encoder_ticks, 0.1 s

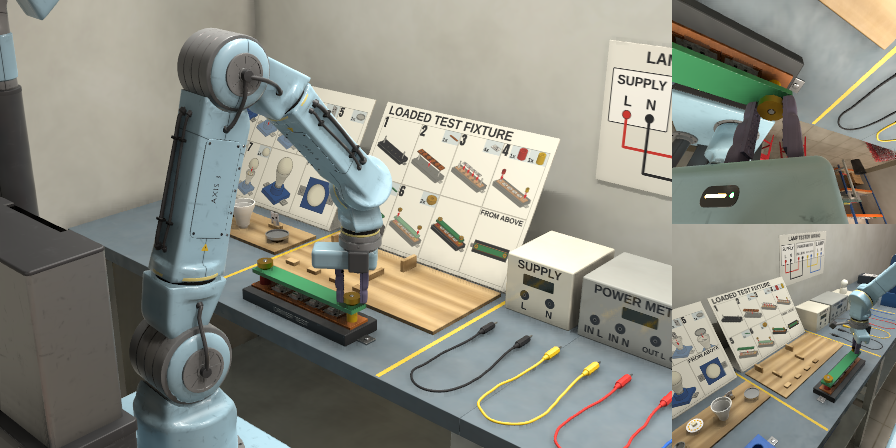R joints 6 9 0 130 -12 48 123, 399 -37 74, 0 0 -100, 61 -79 0, 27. Torso joints 379. Camera -598 -945 736, 67 65 -37, 69 -72 -1
2116,2147,2043,3529,1909,2593,3447,27,379

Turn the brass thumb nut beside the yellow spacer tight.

2082,2139,1997,3541,1920,2589,3719,17,379
